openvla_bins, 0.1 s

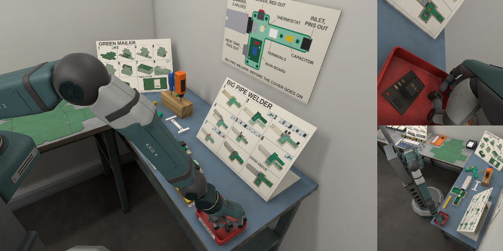R 121 317 745, 0 87 49, 99 -6 10, 9, tips 17 30 106, 18 64 108, 6 43 73. Base. Camera 1520, 1 -79 -61

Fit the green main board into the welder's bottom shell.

128 121 123 128 128 128 24 128 128 128 128 128 128 128 128 128 128 128 128
